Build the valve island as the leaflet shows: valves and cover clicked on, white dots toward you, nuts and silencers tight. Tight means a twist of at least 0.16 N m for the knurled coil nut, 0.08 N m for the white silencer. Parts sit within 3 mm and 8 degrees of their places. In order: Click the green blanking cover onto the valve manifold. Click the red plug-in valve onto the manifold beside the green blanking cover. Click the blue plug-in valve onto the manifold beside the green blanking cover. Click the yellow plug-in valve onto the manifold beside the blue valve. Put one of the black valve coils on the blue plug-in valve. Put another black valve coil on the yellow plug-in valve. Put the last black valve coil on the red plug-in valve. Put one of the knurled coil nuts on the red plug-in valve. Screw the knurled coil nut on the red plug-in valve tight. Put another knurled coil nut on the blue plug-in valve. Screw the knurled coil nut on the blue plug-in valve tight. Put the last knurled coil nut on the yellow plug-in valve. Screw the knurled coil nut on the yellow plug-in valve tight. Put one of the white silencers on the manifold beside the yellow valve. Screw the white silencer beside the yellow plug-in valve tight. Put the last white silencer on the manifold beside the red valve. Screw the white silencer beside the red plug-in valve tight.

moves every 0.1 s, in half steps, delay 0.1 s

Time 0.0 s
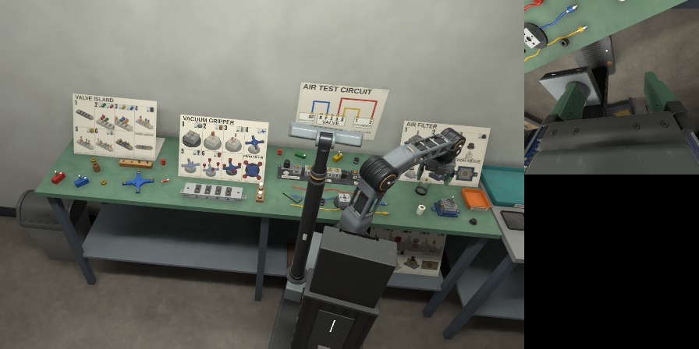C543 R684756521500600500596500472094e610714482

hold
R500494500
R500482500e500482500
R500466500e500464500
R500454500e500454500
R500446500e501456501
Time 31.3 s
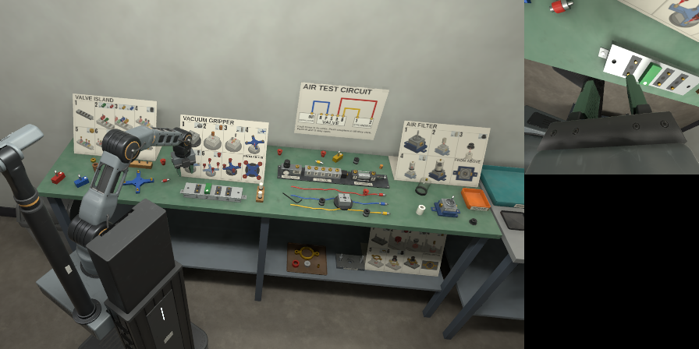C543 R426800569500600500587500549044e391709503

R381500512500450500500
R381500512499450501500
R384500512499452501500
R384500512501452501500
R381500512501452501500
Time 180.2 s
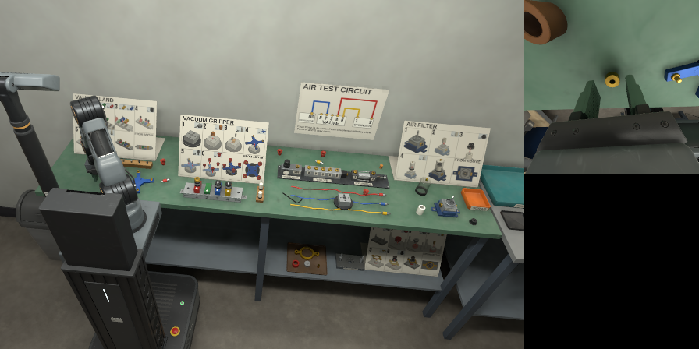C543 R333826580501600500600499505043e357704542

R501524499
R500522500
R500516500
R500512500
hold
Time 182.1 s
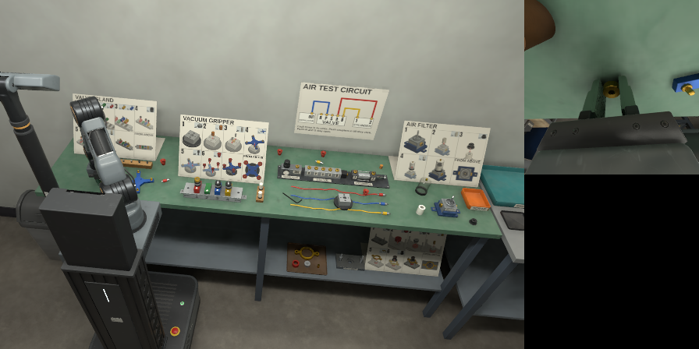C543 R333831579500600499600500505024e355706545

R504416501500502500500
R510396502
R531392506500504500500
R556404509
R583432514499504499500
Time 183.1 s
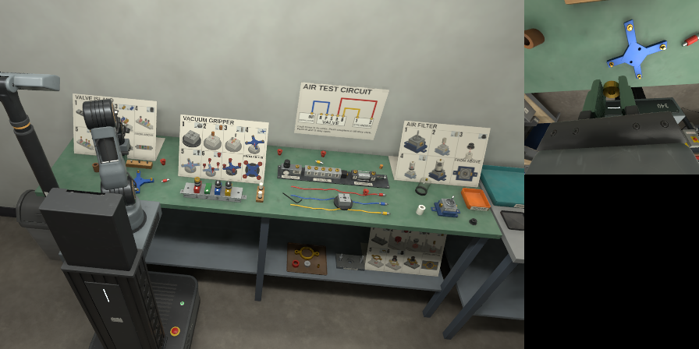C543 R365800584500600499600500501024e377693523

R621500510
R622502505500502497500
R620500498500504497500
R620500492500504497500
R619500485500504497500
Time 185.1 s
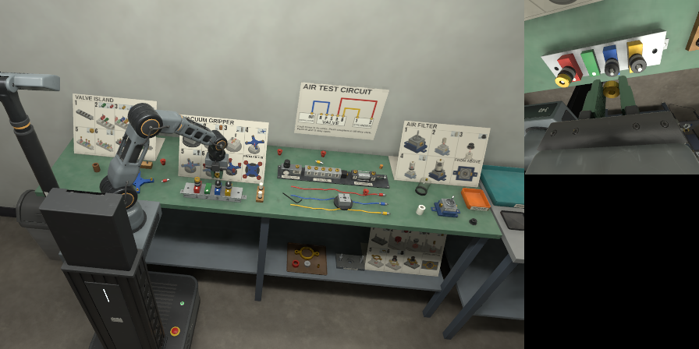C543 R469800564499600499600501490024e411701528

hold
hold
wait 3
R500510503
R497520506
R497524506
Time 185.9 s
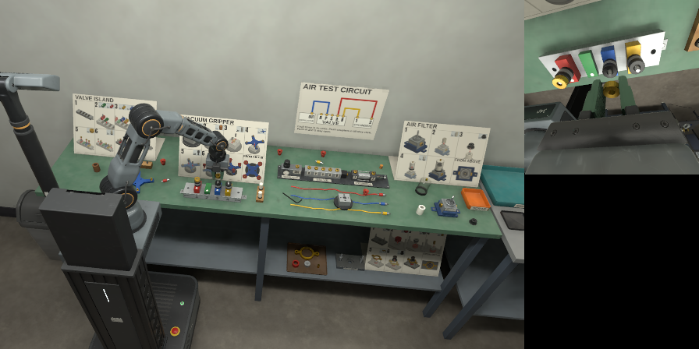C543 R469802564499600499600500490024e412702528

R497522503
R499522501
R500522500
R500516500
R500512500
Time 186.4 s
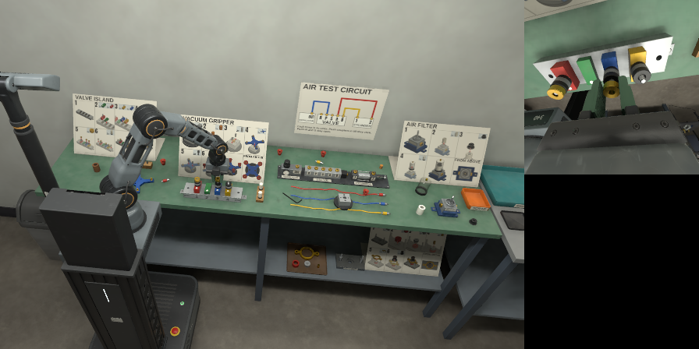C543 R469808565499600499600500490024e415703530

R500510500
R500512500499508499500
R500508500499548499500
R500508500500590500500
R500508500500612500500
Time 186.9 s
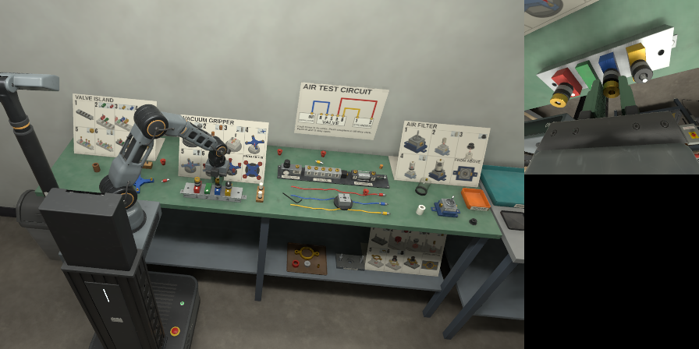C543 R469809564500600499591500459024e415704531

R500508500500616500500
R500508500500616500500
R500508500500618500500
R500508500500618500500
R500508500501618499500
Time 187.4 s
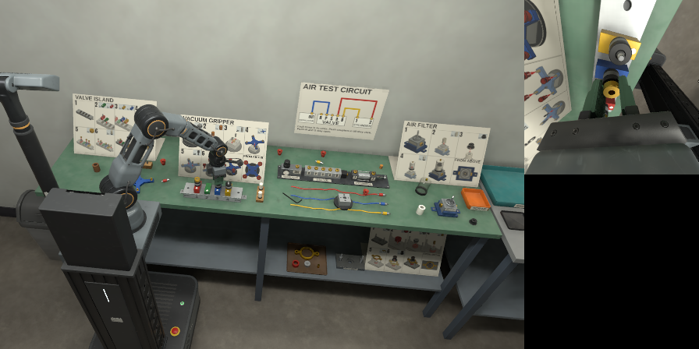C543 R469809564499600499521499402024e416704531

R500508500501618499500
R500508500501618501500
R500508500501618501500
R500508500500618500500
R500506500500618500500
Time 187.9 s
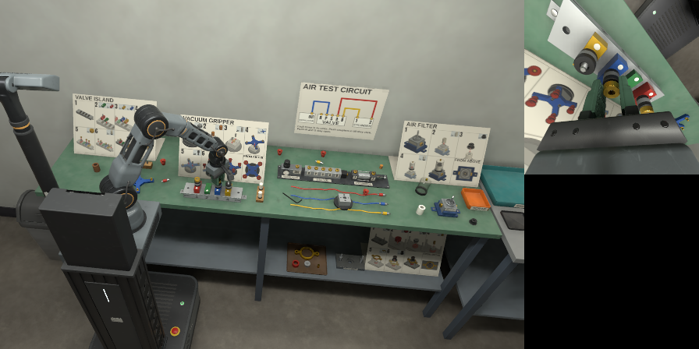C543 R469809564500600500419500442024e415704530

R500506500500616500500
R500506500500616500500
R500506500500618500500
R500504500500618500500
R500504500501610499500
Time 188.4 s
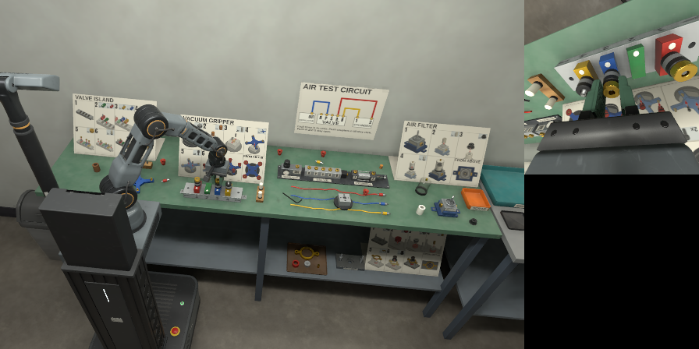C543 R469809564500600500409500541024e415704530

R500504500501572499500
R500504500500528500500
hold
hold
R500500500
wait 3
R500500500500500500515
R500500500500500500507
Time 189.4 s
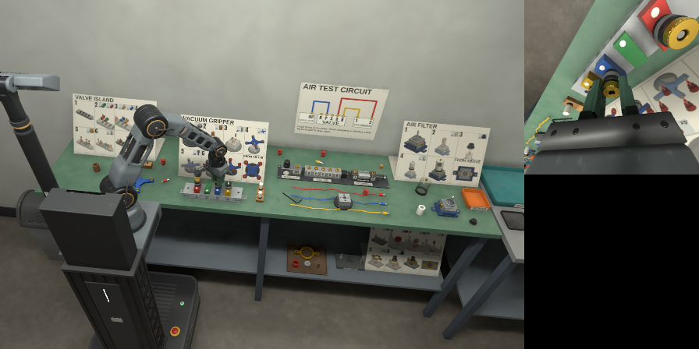C543 R469809564500600500426500567024e415704530

hold
hold
R500500500500482500500
R500500500499438501500
R500500500499398501500
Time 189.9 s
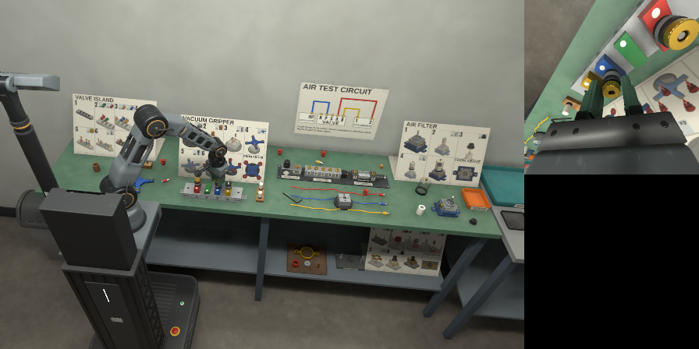C543 R469809564500600500420500560031e415704530

R501500501499380501500
R500500500500378500500
R500500500500378500500
R500500500500378500500
R500500500500378500500
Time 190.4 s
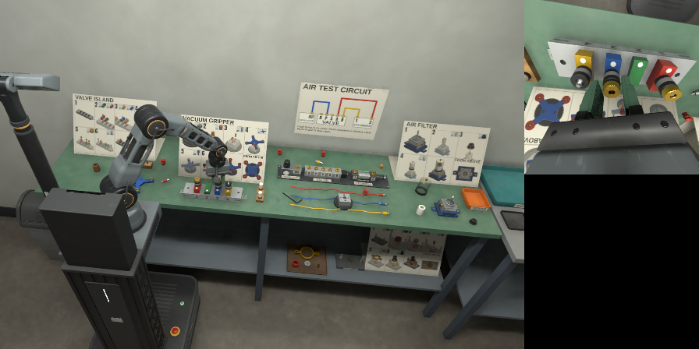C543 R469809564500600499409500458031e415704530

R500500500500378500500
R500498500500378500500
R500500500500376500500
R500500500500378500500
R500500500499378501500
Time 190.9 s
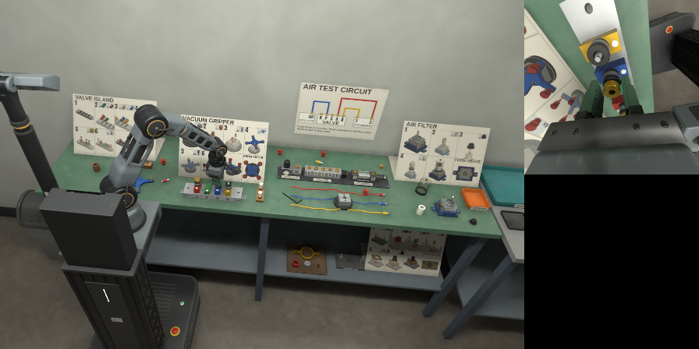C543 R469809564500600500497500400031e415704530

R500500500499378501500
R500500500500378500500
R500500500500378500500
R500500500500376500500
R500500500500376500500
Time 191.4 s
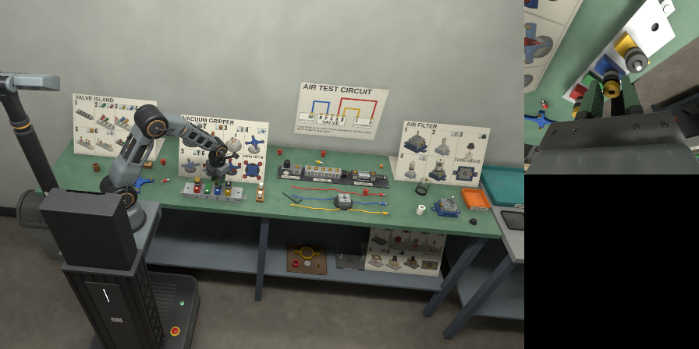C543 R469809564500600499588500453031e415704530

R500500500500378500500
R500500500500378500500
R500500500500378500500
R500500500500378500500
R500500500500378500500
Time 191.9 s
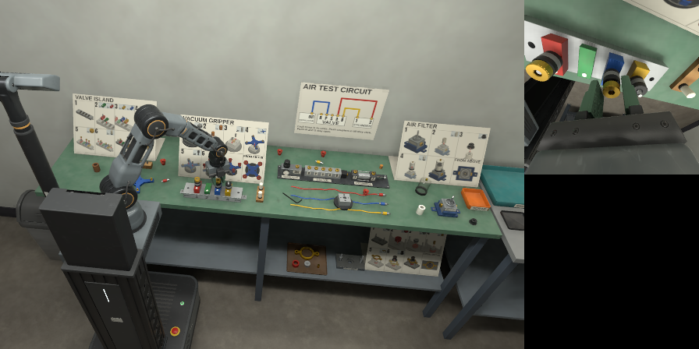C543 R469809564500600500582500558031e415704530

R500500500500378500500
R500500500500378500500
R500500500500378500500
R500500500500396500483
R500500500500440500500
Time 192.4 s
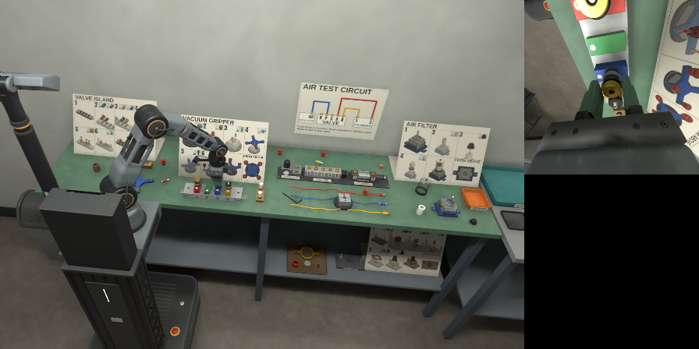C543 R469809564500600500496500600031e415704530

hold
hold
hold
hold
hold
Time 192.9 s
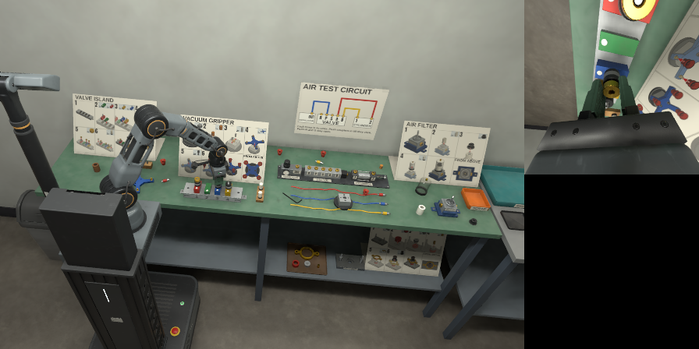C543 R469809564500600500470500595024e415704530

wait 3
R500500500500550500500
R500500500500598500500
R500500500500620500500
R500500500500622500500
R500500500500622500500
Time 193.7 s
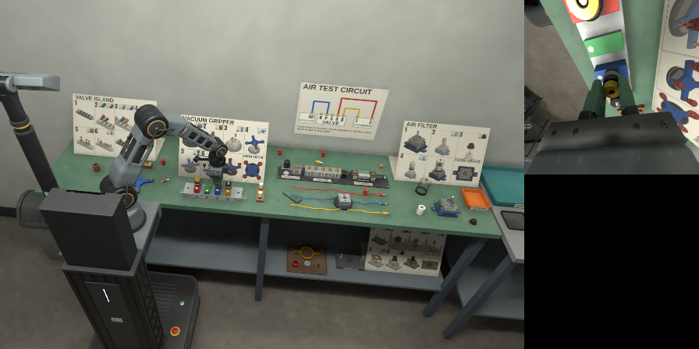C543 R469809564500600500536501593024e415704530

R500500500500622500500
R500500500500622500500
R500500500499622499500
R500500500499622499500
R500500500500622500500
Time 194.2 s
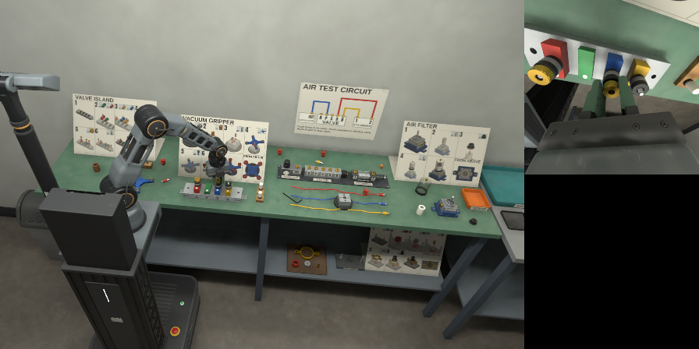C543 R469809564500600499599500510024e415704530

R501500501501622499500
R501500501501624499500
R501500501501622499500
R501500501500622500500
R500500500500622500500
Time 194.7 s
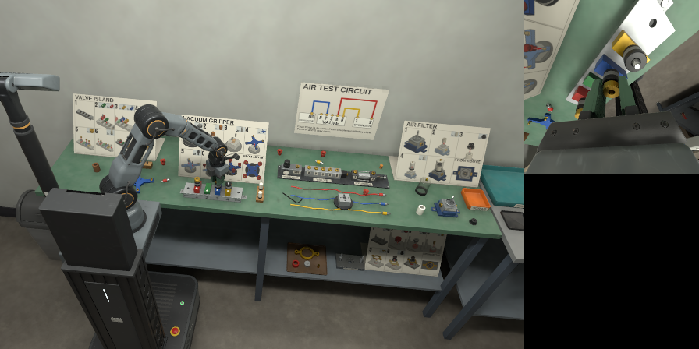C543 R469810564500600500554500416024e416704530

R500500500500622500500
R500500500499622499500
R500500500499624499500
R500500500501624499500
R500500500501622499500
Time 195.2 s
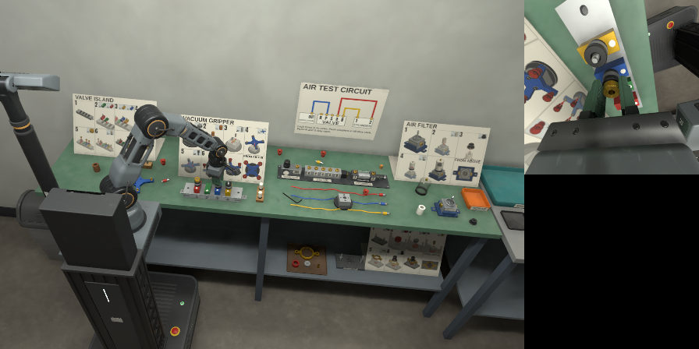C543 R469810564500600499448499414024e415704530

R500500500500622500500
R500500500500622500500
R500500500500622500500
R500500500500624500500
R500500500500622500500
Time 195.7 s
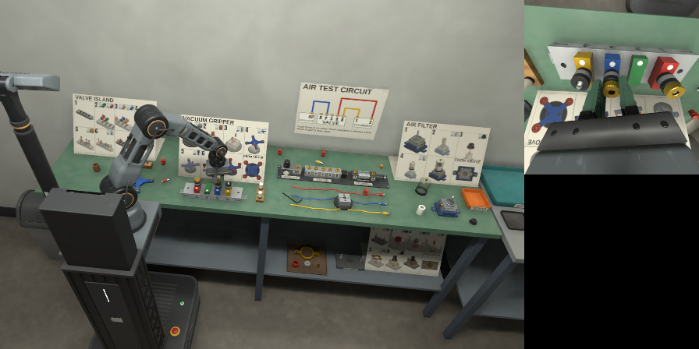C543 R469810564500600499400500496024e415704530

R500500500500614500514
R500500500499574499507
hold
R500500500500504500500
hold
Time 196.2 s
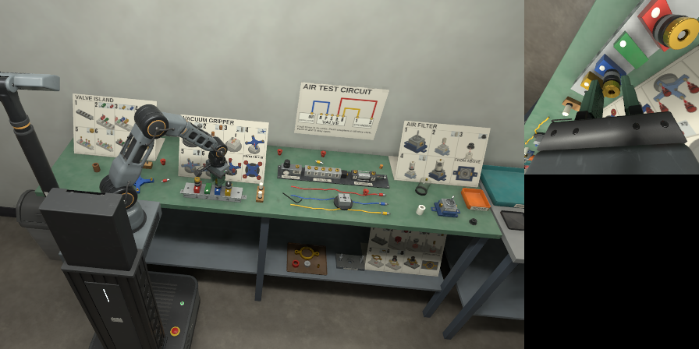C543 R469810564500600499426501567031e416704530

hold
R500500500500450500500
R500500500500402500500
R500500500500380500500
R500500500500378500500
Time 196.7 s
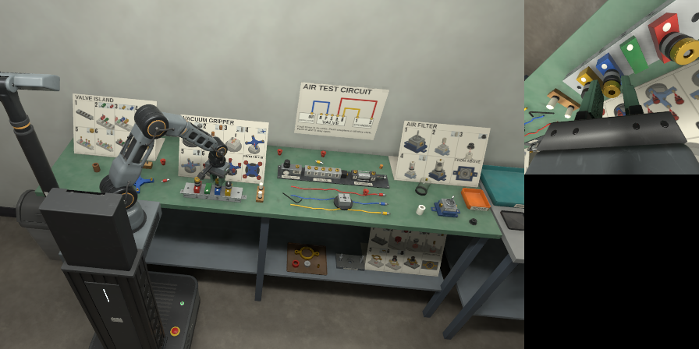C543 R469810564500600499404500529031e415704530

R500500500500376500500
R500500500500378500500
R500498500500378500500
R500498500499378501500
R500500500499378501500
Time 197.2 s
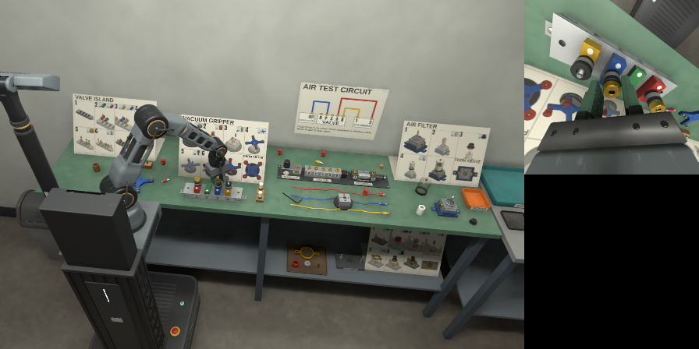C543 R469810564500600500432500427031e415704530

R500502500500378500500
R500500500500378500500
R500500500500376500500
R500500500500376500500
R500500500499378501500
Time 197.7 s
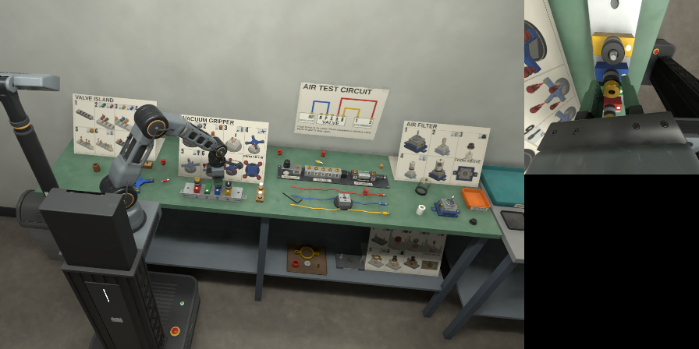C543 R469810564500600500535500406031e415704530

R500498500499378501500
R500500500500378500500
R500500500500378500500
R500500500500378500500
R500500500500378500500
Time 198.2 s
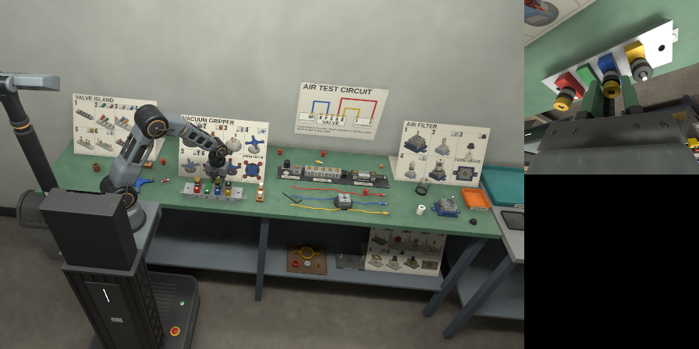C543 R469810564500600499599500489031e415704530

R500500500500378500500
R500500500500378500500
R500500500500378500500
R500500500500378500500
R500500500500378500500
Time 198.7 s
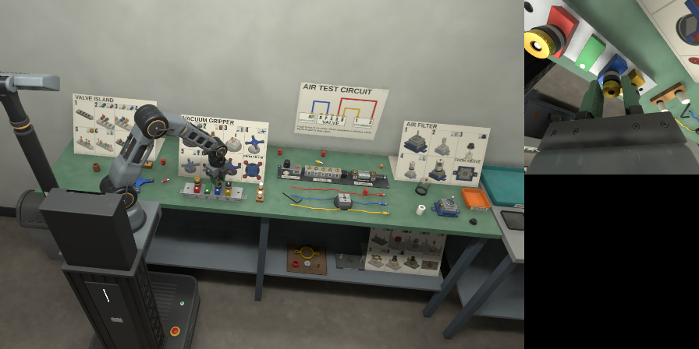C543 R469810564500600500554500584031e415704530

R500500500500376500500
R500500500500384500483
R500500500500426500500
hold
hold
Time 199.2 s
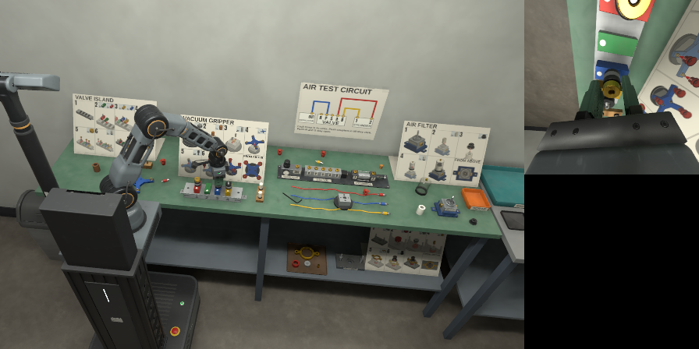C543 R469810564500600500469500595031e416704530

hold
hold
hold
hold
R500500500500548500500
R500500500500598500500
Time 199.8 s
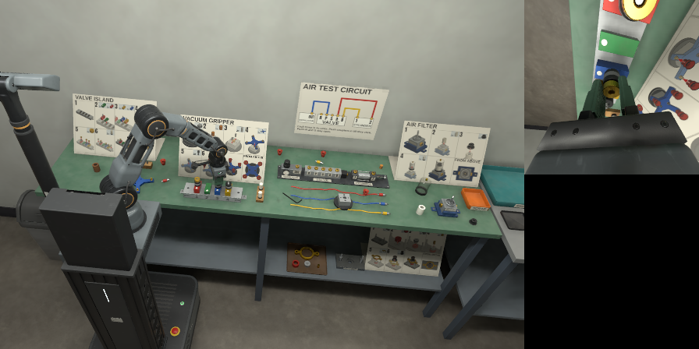C543 R469810564500600500481500598024e416704530

R500500500500620500500
R500500500500622500500
R500500500500622500500
R500500500500624500500
R500500500500624500500
